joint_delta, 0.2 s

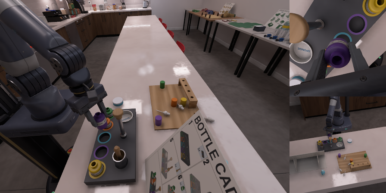R joints 28 14 113 -1 43 8, 364 -166 151, 14 -9 -99, -58 -82 -1, 41. Torso joints 565. Base. Camera 527 -490 508, 2 77 -63, 100 -6 -4

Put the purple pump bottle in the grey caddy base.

R572547484506467444490 B500500500
